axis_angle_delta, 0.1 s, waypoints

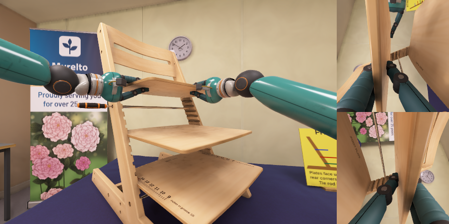R 768 -137 448, 90 43 0, 0 -1 100, 3, tips 0 7 150, 12 27 158, -12 27 158. L 695 57 447, 65 -76 -1, 0 1 -100, 3, tips 0 -9 149, 12 -29 158, -12 -28 158. Base. Head -3 0. Camera 199 -5 374, 100 -5 0, -5 -100 0

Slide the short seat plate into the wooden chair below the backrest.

right position: 1.2 1.3 0.2; rotation: -0.31 -0.91 0.28 0.4; gripper: 0.0; thumb: 0.1 5.4 -4.9; index: 0.0 -5.7 -2.2; middle: 0.0 -5.4 -1.9
left position: 1.3 1.3 0.1; rotation: -0.94 0.24 0.24 0.7; gripper: 0.0; thumb: 0.0 -5.0 -4.5; index: 0.0 5.5 -1.9; middle: 0.0 5.4 -1.9
base: 0.0 0.0 0.0
head: -0.2 0.4
